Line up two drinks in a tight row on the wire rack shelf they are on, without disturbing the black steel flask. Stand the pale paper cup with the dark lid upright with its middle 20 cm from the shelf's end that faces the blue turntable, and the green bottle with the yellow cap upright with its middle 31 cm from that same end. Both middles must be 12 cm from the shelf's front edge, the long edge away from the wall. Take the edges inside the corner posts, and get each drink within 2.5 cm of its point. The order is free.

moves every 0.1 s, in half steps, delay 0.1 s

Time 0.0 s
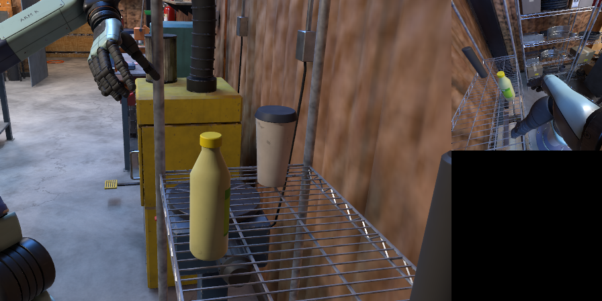C520 R462538445563576485476500403096t515488623i521606624m504606625r487607622l472604602e360548441

hold
Re495506517
Re490518544
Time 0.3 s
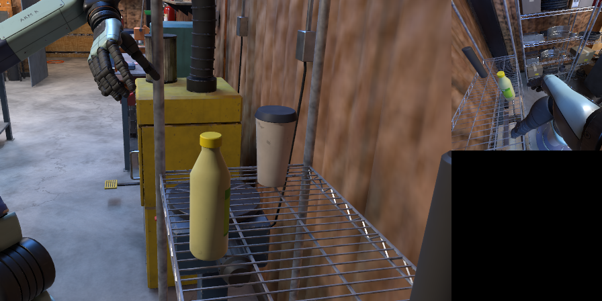C520 R462538445563576485476500403096t515488623i521606624m504606625r487607622l472604602e360548441

Re485528570
Re487536586
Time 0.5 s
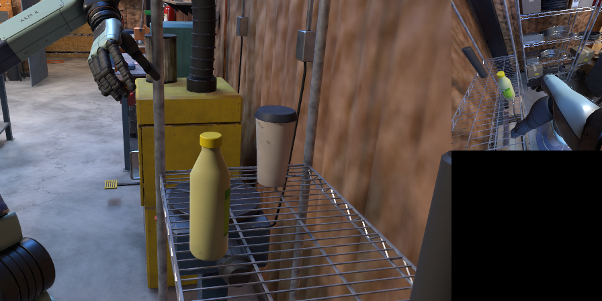C520 R462538445563576485476501403096t515488623i521606624m504606625r487607622l472604602e360548443

Re491540592
Re497542592
